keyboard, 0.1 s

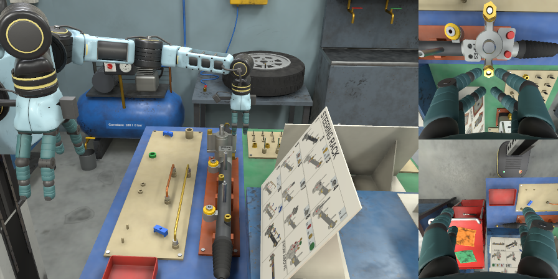R -252 346 548, 0 100 0, 6 0 100, 112, tips 19 -66 131, 19 66 131, -19 66 131, -19 -66 131. L 102 605 1198, 0 100 0, 5 0 100, 20, tips 18 18 131, 19 -18 131, -19 -11 129, -19 12 129. Base. Camera 757, 0 47 88, 100 0 0

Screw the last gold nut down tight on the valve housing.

L> a2 w3 q13 ring 0 1 0
